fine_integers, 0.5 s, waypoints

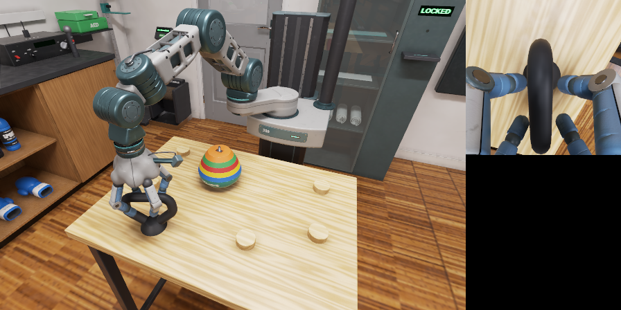R 653 -194 93, 0 0 -100, 92 -40 0, 58, tips 0 -40 157, 36 0 158, 0 37 157, -40 0 157. Base. Camera 982 180 558, -76 -31 -58, -38 92 0
65295,-19391,9271,26300,17165,-7,5788,0,-4028,15681,3637,0,15773,0,3660,15745,-4025,0,15695,0,0,0

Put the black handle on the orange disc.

65333,-19156,10056,26305,17172,-24,5594,0,-3793,15736,3726,0,15766,0,3643,15700,-3758,0,15787,-16,0,-1
